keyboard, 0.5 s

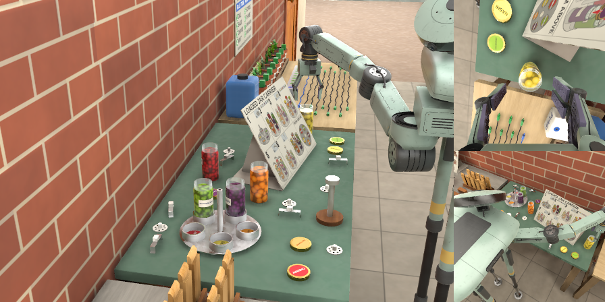R 317 680 2091, 0 100 0, -100 0 -4, 84. Base. Camera 848, 0 40 92, 100 1 0

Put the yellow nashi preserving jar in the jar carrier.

> a2 f41 s3 x14
